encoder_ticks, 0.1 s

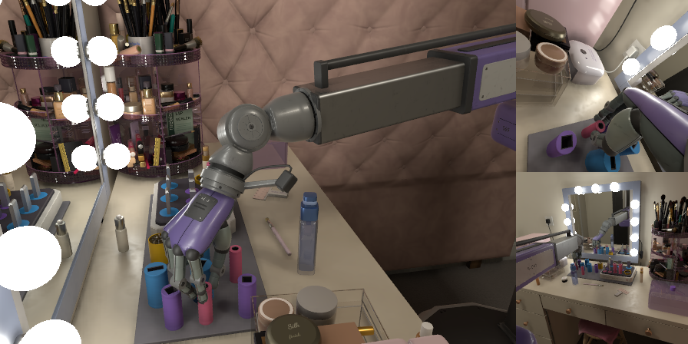R joints -14 83 250 23 -53 -40, 822 268 67, 0 0 -100, 71 71 0, 16, tips 15 31 122, 24 61 123, 6 62 123, -9 32 78, -18 33 70. Torso joints 612. Camera 816 745 447, -13 -91 -40, -99 14 0
1888,2997,250,2311,1448,1592,16,15,31,122,24,61,123,6,62,123,-9,32,78,-18,33,70,612

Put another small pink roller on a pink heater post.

1887,2997,250,2311,1448,1593,2,15,34,121,23,62,123,6,61,122,-9,32,78,-18,33,71,612
